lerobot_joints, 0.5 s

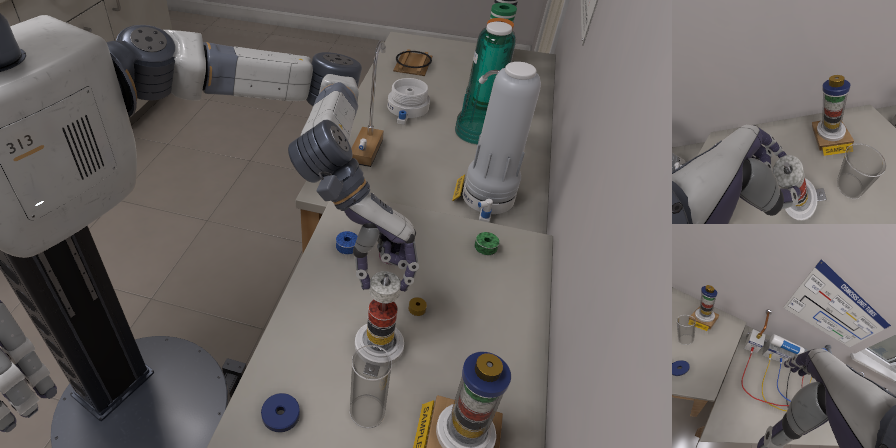R joints 120 60 -76 113 90 -98 52, 472 -257 416, 0 0 -100, 100 0 0, 96, tips 15 -12 123, 21 106 124, 4 106 125, -13 107 122, -28 104 102. L joints 67 51 -65 117 41 -83 101, 588 192 161, 22 -34 -91, -84 -54 0, 26, tips 15 -18 124, 15 -73 126, 7 -45 63, -11 -42 56, -22 -42 51. Torso joints 672. Base. Camera 843 -304 800, -42 60 -68, 81 58 1
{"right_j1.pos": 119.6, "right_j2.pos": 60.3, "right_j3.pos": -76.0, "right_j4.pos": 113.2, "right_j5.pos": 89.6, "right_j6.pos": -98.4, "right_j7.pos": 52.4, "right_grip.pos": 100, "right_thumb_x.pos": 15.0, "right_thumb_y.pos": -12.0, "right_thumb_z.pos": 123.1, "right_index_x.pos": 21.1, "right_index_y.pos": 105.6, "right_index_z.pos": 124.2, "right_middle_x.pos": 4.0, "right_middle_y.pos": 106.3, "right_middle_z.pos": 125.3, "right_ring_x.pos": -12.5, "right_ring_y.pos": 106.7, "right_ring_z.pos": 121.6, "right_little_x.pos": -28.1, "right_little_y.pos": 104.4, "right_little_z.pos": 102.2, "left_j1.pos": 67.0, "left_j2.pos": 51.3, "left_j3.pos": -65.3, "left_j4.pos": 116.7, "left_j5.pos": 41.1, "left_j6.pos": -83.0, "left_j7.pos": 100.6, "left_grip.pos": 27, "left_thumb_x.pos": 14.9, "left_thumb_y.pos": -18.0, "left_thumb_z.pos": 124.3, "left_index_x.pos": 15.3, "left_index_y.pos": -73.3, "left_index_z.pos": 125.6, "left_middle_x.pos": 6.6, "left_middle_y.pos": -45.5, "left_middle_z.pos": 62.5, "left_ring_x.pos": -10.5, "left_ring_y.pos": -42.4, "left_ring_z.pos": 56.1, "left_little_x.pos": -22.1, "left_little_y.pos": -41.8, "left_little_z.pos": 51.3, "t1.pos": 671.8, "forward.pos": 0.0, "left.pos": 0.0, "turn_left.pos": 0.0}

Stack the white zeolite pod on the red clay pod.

{"right_j1.pos": 119.6, "right_j2.pos": 60.3, "right_j3.pos": -76.0, "right_j4.pos": 113.2, "right_j5.pos": 89.6, "right_j6.pos": -98.4, "right_j7.pos": 52.4, "right_grip.pos": 100, "right_thumb_x.pos": 14.9, "right_thumb_y.pos": -12.0, "right_thumb_z.pos": 123.1, "right_index_x.pos": 21.1, "right_index_y.pos": 105.6, "right_index_z.pos": 124.3, "right_middle_x.pos": 3.9, "right_middle_y.pos": 106.3, "right_middle_z.pos": 125.3, "right_ring_x.pos": -12.6, "right_ring_y.pos": 106.7, "right_ring_z.pos": 121.6, "right_little_x.pos": -28.2, "right_little_y.pos": 104.3, "right_little_z.pos": 102.2, "left_j1.pos": 62.8, "left_j2.pos": 51.3, "left_j3.pos": -66.8, "left_j4.pos": 116.0, "left_j5.pos": 36.6, "left_j6.pos": -79.6, "left_j7.pos": 102.1, "left_grip.pos": 12, "left_thumb_x.pos": 16.0, "left_thumb_y.pos": -33.2, "left_thumb_z.pos": 121.5, "left_index_x.pos": 17.0, "left_index_y.pos": -57.3, "left_index_z.pos": 122.4, "left_middle_x.pos": 6.6, "left_middle_y.pos": -45.6, "left_middle_z.pos": 62.6, "left_ring_x.pos": -10.8, "left_ring_y.pos": -42.6, "left_ring_z.pos": 55.8, "left_little_x.pos": -21.6, "left_little_y.pos": -41.4, "left_little_z.pos": 51.5, "t1.pos": 671.9, "forward.pos": 0.0, "left.pos": 0.0, "turn_left.pos": 0.0}
